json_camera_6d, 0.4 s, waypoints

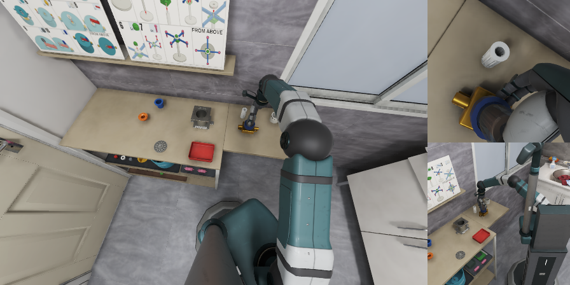R 201 -117 787, -23 84 48, 31 -41 86, 96, tips 14 -24 118, 21 95 126, 2 95 126. Base. Head 61 64. Camera 739, 0 -44 -90
{"arm": {"position": [0.201, -0.117, 0.787], "rotation": [-0.923, -0.348, 0.166, 0.308, -0.409, 0.859], "gripper": 0.096, "thumb": [0.014, -0.024, 0.118], "index": [0.021, 0.095, 0.126], "middle": [0.002, 0.095, 0.126]}, "base": [0.000, 0.000, 0.000], "head": [1.073, 1.113]}

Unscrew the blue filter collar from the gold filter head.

{"arm": {"position": [0.209, -0.110, 0.783], "rotation": [-0.839, 0.488, -0.242, -0.436, -0.336, 0.835], "gripper": 0.088, "thumb": [0.014, -0.024, 0.119], "index": [0.020, 0.077, 0.127], "middle": [0.004, 0.077, 0.125]}, "base": [0.000, 0.000, 0.003], "head": [1.073, 1.113]}
